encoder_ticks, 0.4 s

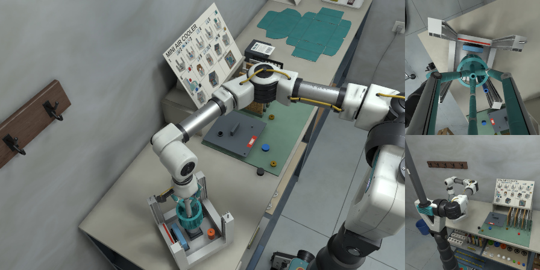R joints 89 2 -93 71 -92 87 -58, 511 158 210, 3 -2 -100, 62 -78 4, 12, tips 0 -12 198, 11 7 199, -10 7 199. Torso joints 492. Base. Camera 160 542 1217, 36 -52 -78, -87 -49 -7
3066,2065,986,2860,1002,3038,1384,12,0,-12,198,11,7,199,-10,7,199,492,0,0,2048

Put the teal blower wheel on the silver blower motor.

3032,2063,964,2852,976,3004,1383,0,0,-2,195,-6,-3,192,8,0,192,492,0,0,2048
